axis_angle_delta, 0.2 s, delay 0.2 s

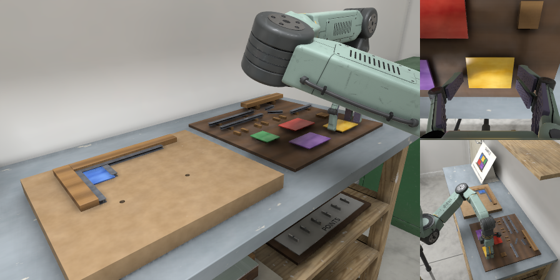R 564 -161 30, 0 0 -100, 1 -100 0, 92. Base. Camera 174 593 313, 73 -57 -39, -62 -78 -3

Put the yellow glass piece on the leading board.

position: 0.0 0.0 0.0; rotation: -1.00 0.10 0.02 0.5; gripper: 6.8
base: 0.0 0.0 0.0
